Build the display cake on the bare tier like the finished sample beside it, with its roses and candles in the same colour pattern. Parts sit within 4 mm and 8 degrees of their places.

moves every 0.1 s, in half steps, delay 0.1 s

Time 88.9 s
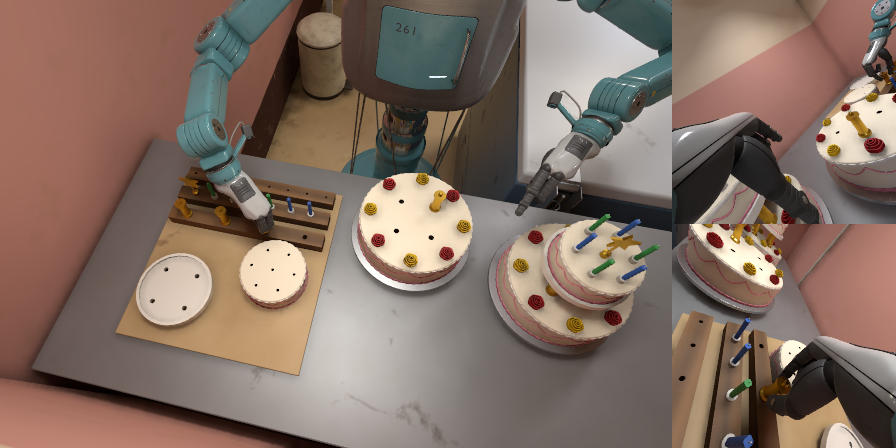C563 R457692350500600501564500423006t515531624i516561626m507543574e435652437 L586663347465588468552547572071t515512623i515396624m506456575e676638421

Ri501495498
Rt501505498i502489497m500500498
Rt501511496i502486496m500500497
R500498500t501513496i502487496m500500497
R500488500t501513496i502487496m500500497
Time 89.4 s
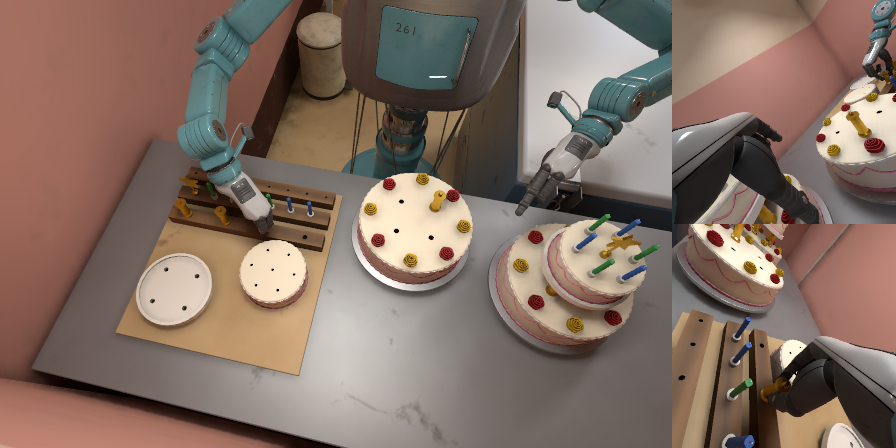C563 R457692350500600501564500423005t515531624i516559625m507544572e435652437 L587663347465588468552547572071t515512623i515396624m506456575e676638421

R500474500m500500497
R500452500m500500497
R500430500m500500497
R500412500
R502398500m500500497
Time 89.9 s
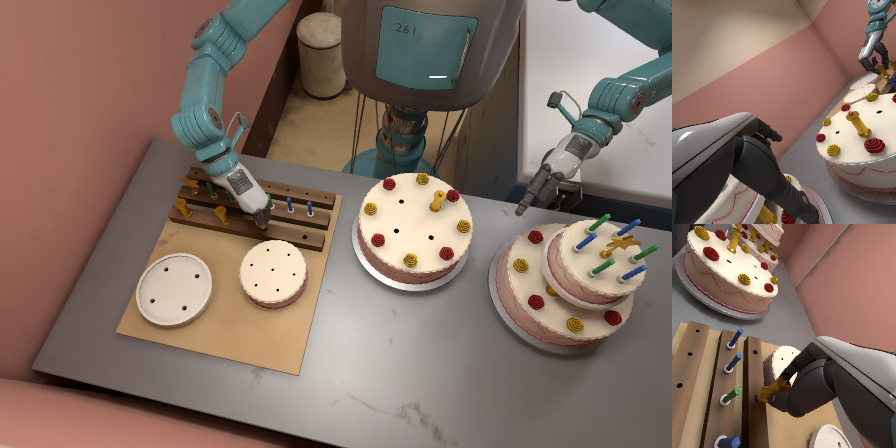C563 R457680350500600500564500423005t515532624i516559626m507544568e433647435 L586663347465588468552547572071t515512623i515396624m506456575e676638421

R508392499e490452477
R520396497m500500497
R547416493500498500500
R573440489
R593466487500496500500m500501498
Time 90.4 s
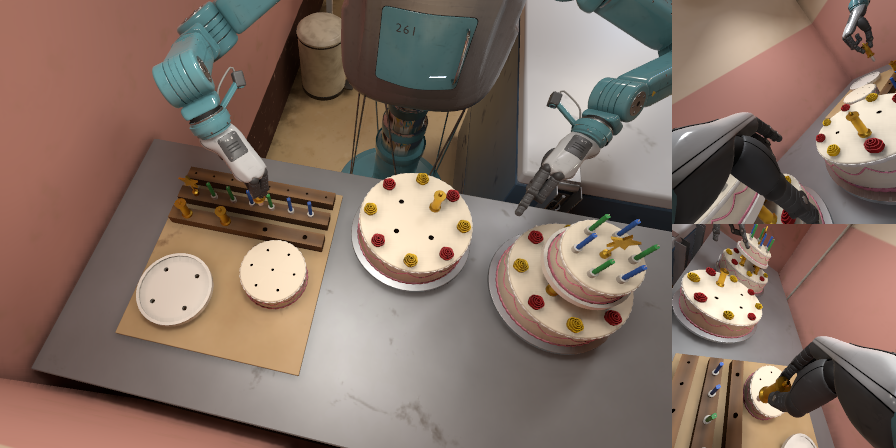C563 R464655349500600500564500423005t515532624i516559626m507544564e434637427 L586663347465588468552547572071t515512623i515396624m506456575e676638421

R603486483500496500500
R607498484500496500500
R609500484500496500500
R609498484500496498500
R609498484498496498500
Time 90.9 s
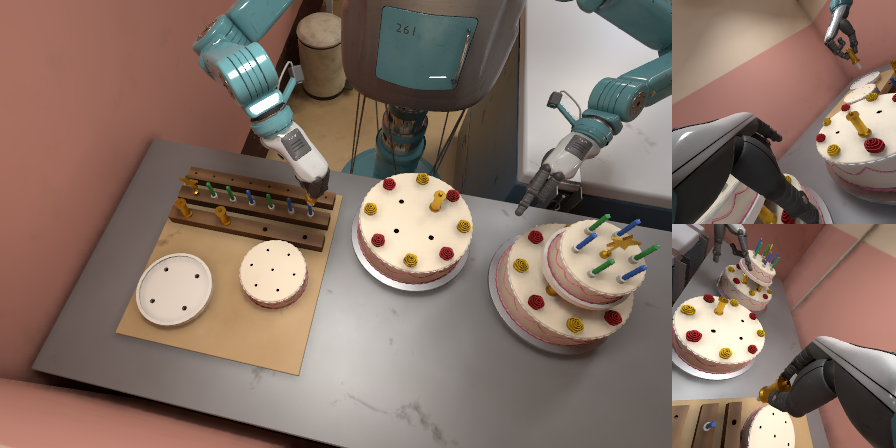C563 R492652345499600501567501426005t515532624i516559626m507545562e446637414 L586663347465588468552546572071t515512623i515396624m506456575e676638421

R609500484498496500500
R607500484500496500500
R607498484500496500500
R607498484
R609498484498496498500
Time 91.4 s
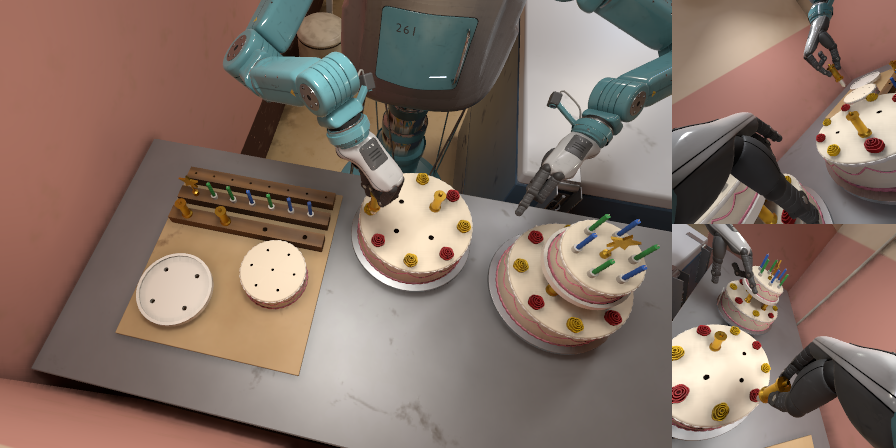C563 R521651340499600501569501428005t515532624i516559626m507545562e464636403 L587663347465588468552546572071t515512623i515396624m506456575e676638421

R605502485
R591512488500496500500
R571526489
R543548493
R518564497
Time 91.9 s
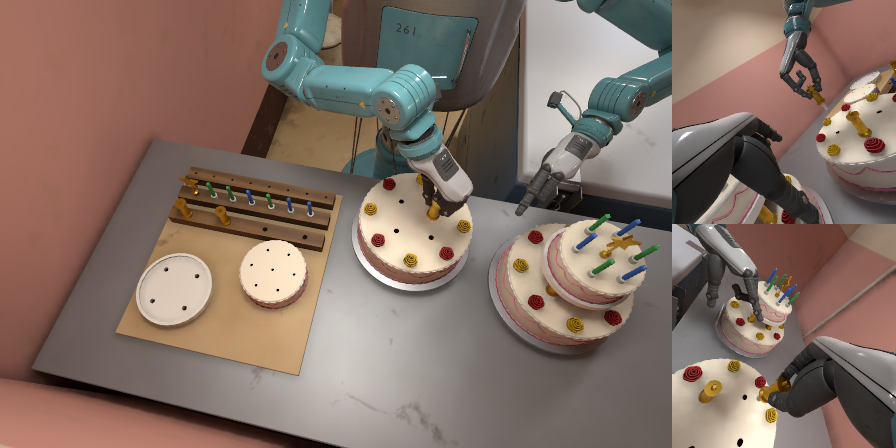C563 R545655337500600501571501430005t515532624i516559626m507545562e480635399 L587663347465588468552547572071t515512623i515396624m506456575e676638421

R504558500
R498540500
R498520500
hold
hold
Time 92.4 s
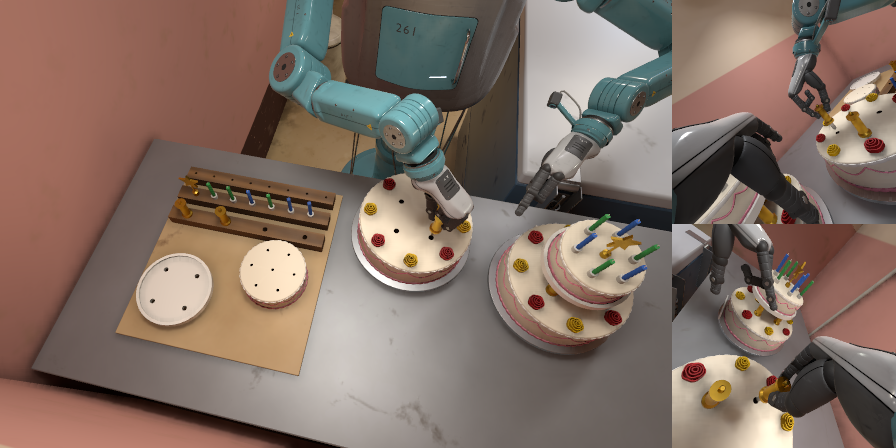C563 R546666337500600501571500430005t515532624i516559626m507545562e480641401 L587663347465588468552547572071t515512623i515396624m506456575e676638421

R500504500498500500500
R500512500
R500518500
R500520500
R500524500
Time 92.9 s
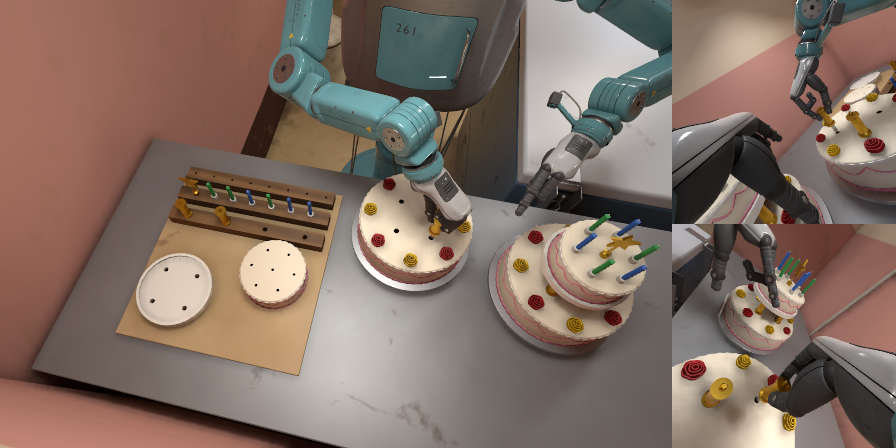C563 R546669337500600500571500430005t515532624i516559626m507545562e480642402 L586663347465588468552547572071t515512623i515396624m506456575e676638421

R500526500e496506506
R500526500
R500522500
R500514500t502513496
hold
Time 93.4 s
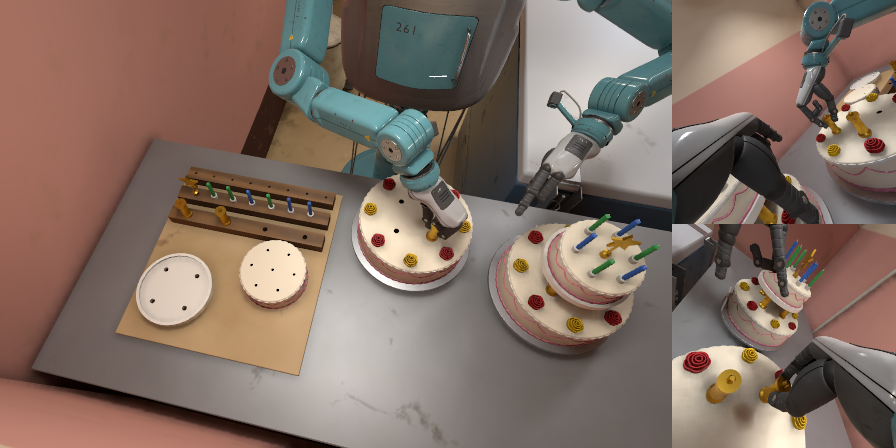C563 R546675336500600500571500430005t515532624i516559626m507545562e479644403 L587663347465588468552547572071t515512623i515396624m506456575e676638421

hold
Rt502509498i502490497
Rt500503499i500497499
Rt500499500i500501500
R500500500t500499500
R500490500t500498500i500502500
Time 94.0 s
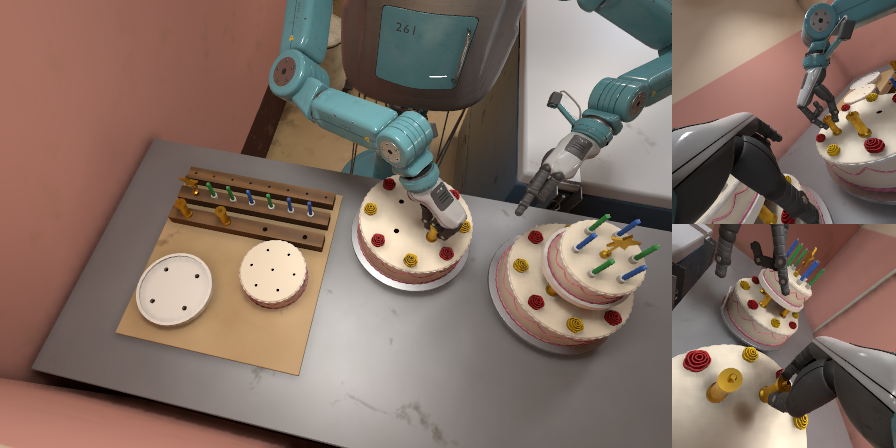C563 R546675336500600500571500430007t515530624i516560626m507545562e479644403 L586663347465588468552547572071t515512623i515396624m506456575e676638421

R498476500t500498500i499502500
R494454502t500494500i499507500m500500502
R482442503t500492500i499509500
R455452507m500500505
R431474511500502500500t500497500m499499508
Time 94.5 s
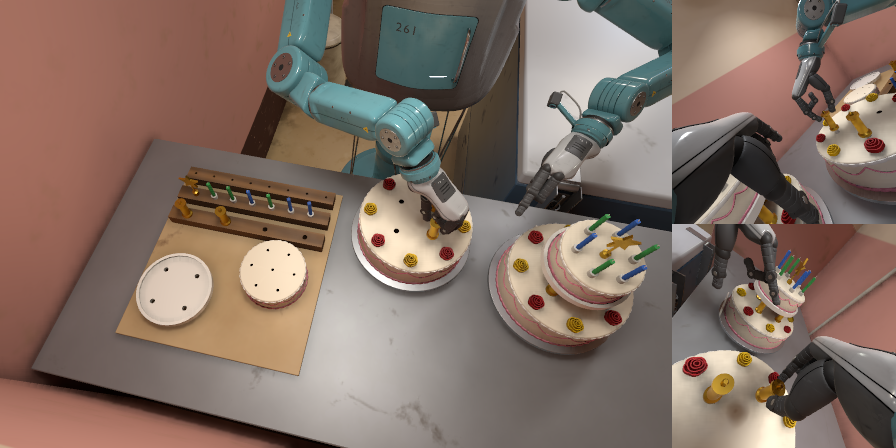C563 R543665337500600499571500430018t515523624i515568626m507545564e476640402 L587663347465588468552547572071t515512623i515396624m506456575e676638421

R411490514t500501500m500497506
R399498515502502500500m500499504
R395504517502502500500m500500502
R395506517500502500500m500500502
R397510517500502500500m500500502
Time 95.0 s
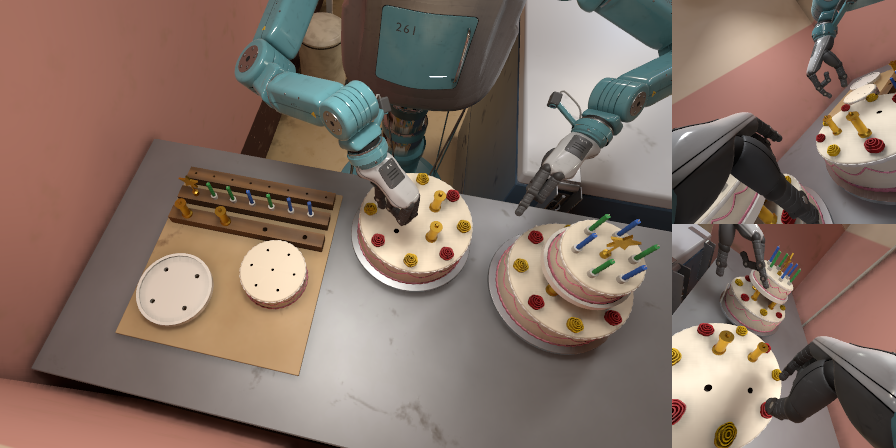C563 R518664341500600499570500429019t515523624i515571626m507543572e457643410 L587663347465588468552547572071t515512623i515396624m506456575e676638421

R397512517502504500500m500500502
R397516517
R397518517500502500500m500501501
R399518517500502500500
R399518517
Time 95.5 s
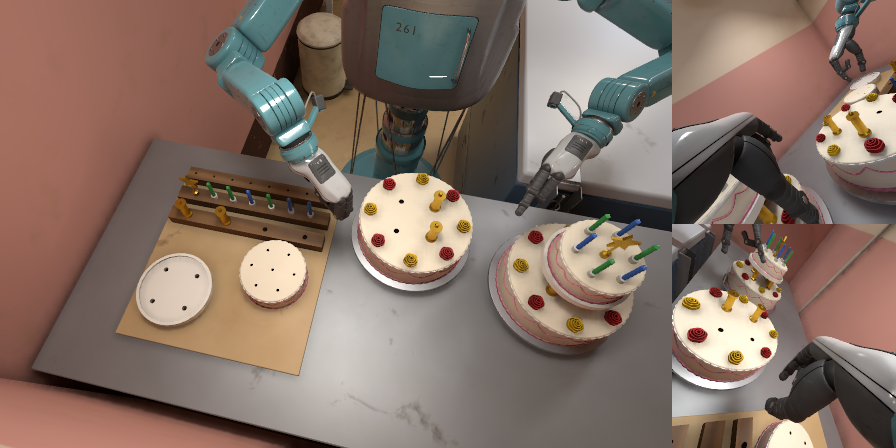C563 R490667345501600499568499427019t515523624i515571626m507543574e442645423 L587663347465588468552547572071t515512623i515396624m506456575e676638421

R397518517502504502500e455492545
R397520517e459490545
R397520517500504500500
R397520517
R397518515500502500500
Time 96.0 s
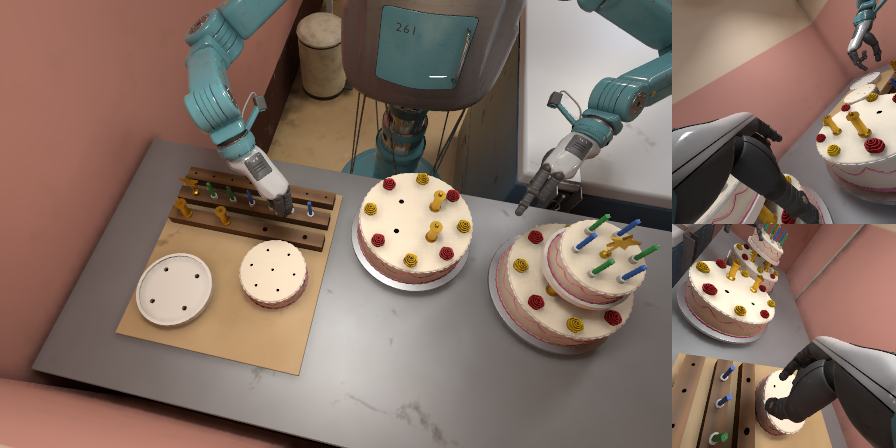C563 R462672350500600500566500425019t515523624i515571626m507543574e431644434 L586663347465588468552547572071t515512623i515396624m506456575e676638421

R399518515
R407518515500504502500
R419516514
R441512510
R464506505
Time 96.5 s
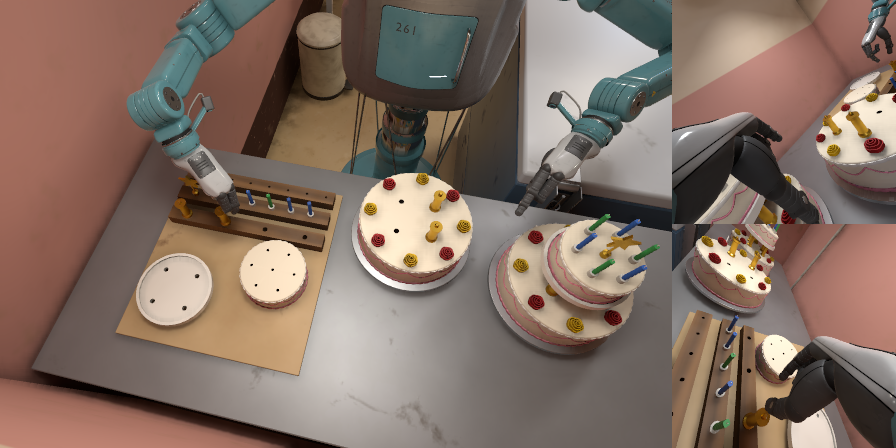C563 R438677354500600500564500424019t515523624i515571626m507543574e428642440 L586663347465588468552547572071t515512623i515396624m506456575e676638421

R484502503
hold
hold
hold
R500508500
R500520500502502500500
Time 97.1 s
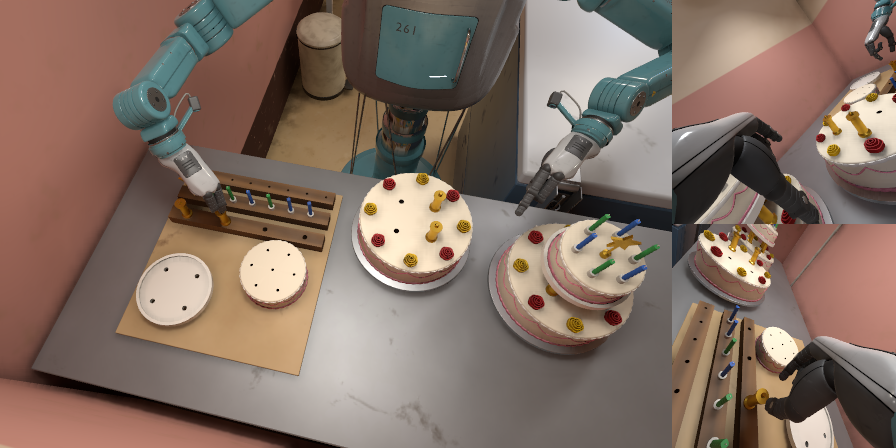C563 R435677354500600500564500424019t515523624i515571626m507543574e428642440 L587663347465588468552547572071t515512623i515396624m506456575e676638421

R500536500
R500548500
R500550500
R500544502t500503500i500494499
R500532500t500508500i501489499
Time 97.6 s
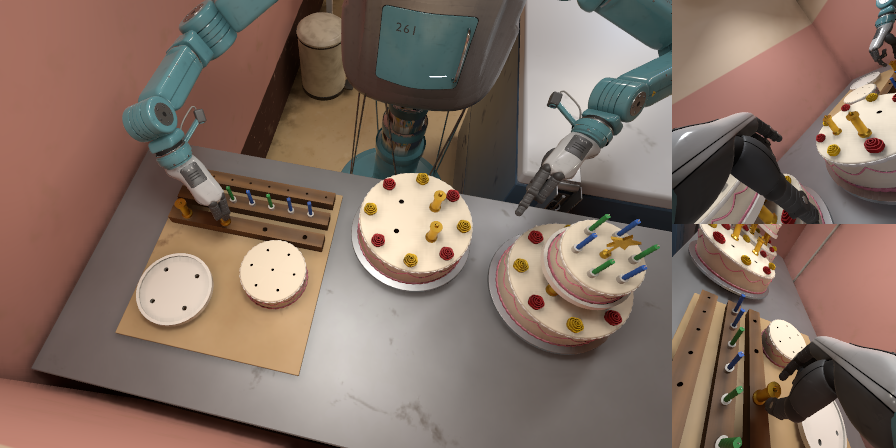C563 R435688355500600501564501423019t515523624i515571626m507543574e429646440 L586663347465588468552547572071t515512623i515396624m506456575e676638421

R500522500500502500500t500512500i501488500
R500510500t500510500i500495500
R500504500500500500500t500504500i500496500
Rt501502499i501494498
Rt501506497i502489496m500500497
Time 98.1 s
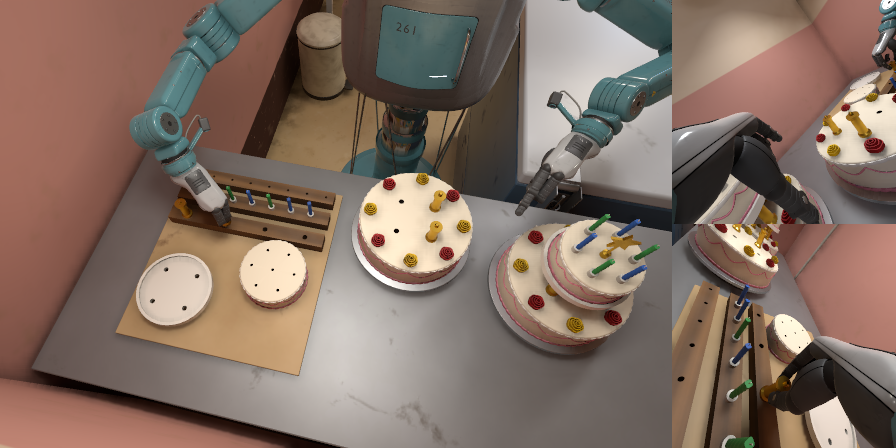C563 R435692355500600500563500423005t515532625i515561626m507544574e430647440 L587663347465588468552547572071t515512623i515396624m506456575e676638421

Rt501511496i502486495
R500498500t501512496i502488496m500500497
R500488500t501513496m500500497
R500474500i502488496m500500497
R500452500m500500497
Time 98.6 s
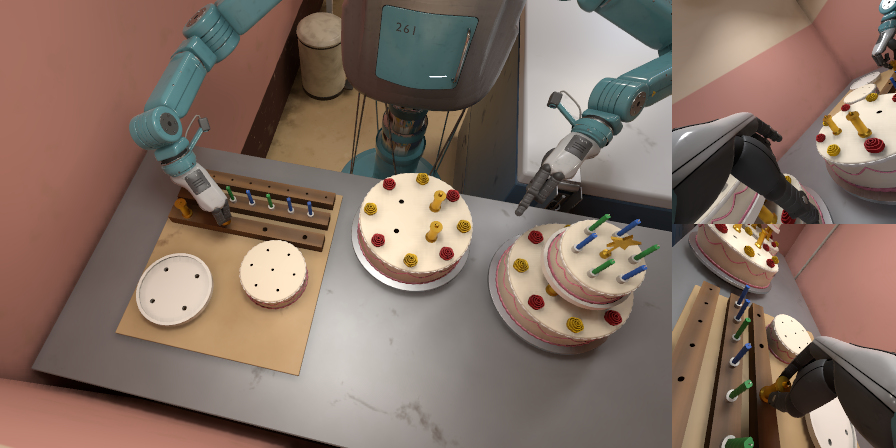C563 R435691355500600501563501423005t515532624i516559625m507544570e429646440 L586663347465588468552547572071t515512623i515396624m506456575e676638421

R500434500
R500414500m500500497
R500402500
R506394500e487454487
R516396501m500500497
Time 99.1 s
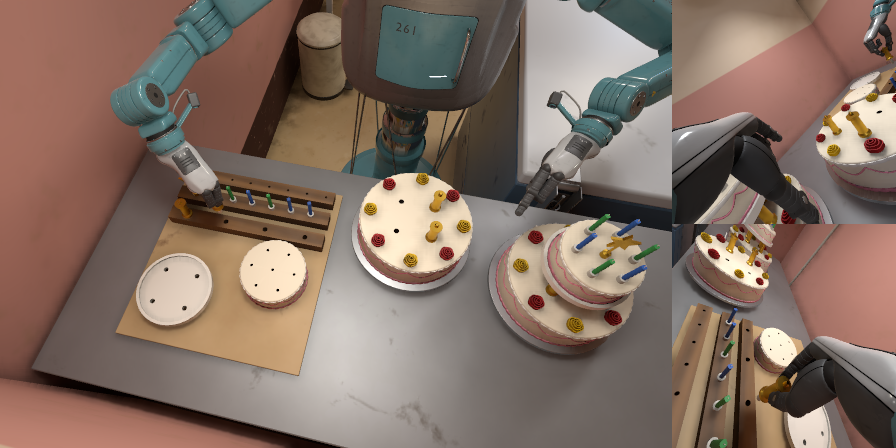C563 R435670355500600500563501423005t515532624i516559625m507544566e427638439 L586663347465588468552547572071t515512623i515396624m506456575e676638421

R542414501
R566436501500498498500
R588462502500496498500m500501499
R602482503500496500500
R608496504500496500500
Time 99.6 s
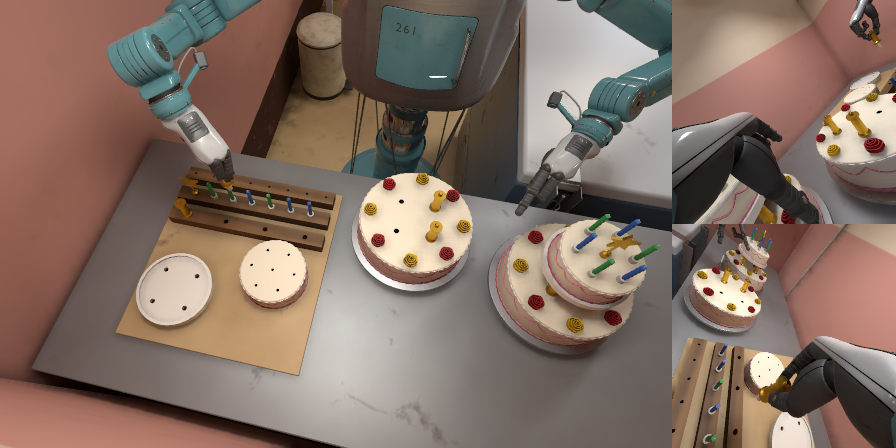C563 R451652355500600500565500424005t515532624i516559625m507545563e428634435 L586663347465588468552547572071t515512623i515396624m506456575e676638421

R608500504500496498500
R606500504500496498500
R606500502500496500500
R608500502500496500500
R608498504500496500500
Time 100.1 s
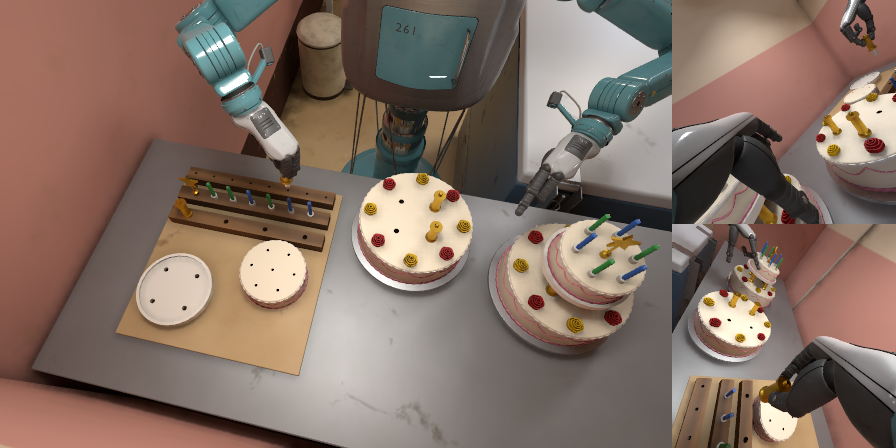C563 R479652356499600500567501426005t515532624i516559625m507545563e434638426 L586663347465588468552547572071t515512623i515396624m506456575e676638421

R608498504500496498500
R608500504500496498500
R606500504
R606498504498496500500
R606498504
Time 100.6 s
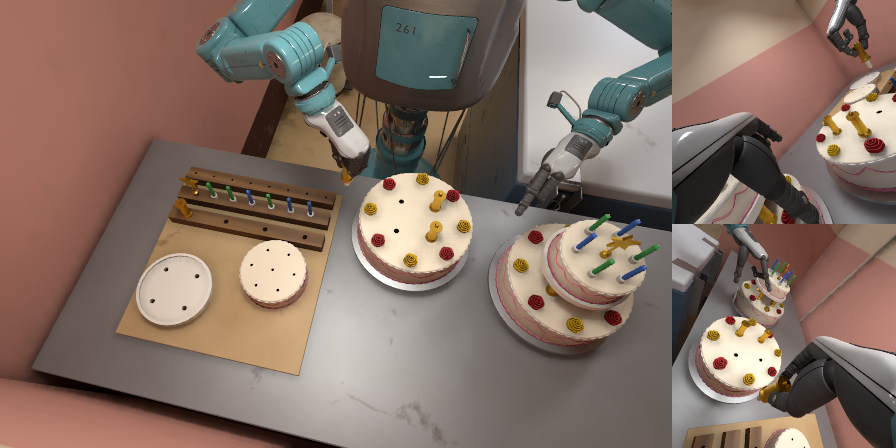C563 R508652357500600500569501428005t515532624i516559625m507545563e447639414 L586663347465588468552546572071t515512623i515396624m506456575e676638421

R604502503500496500500
R588514502
R568528501
R538548501498498498500
R516564501
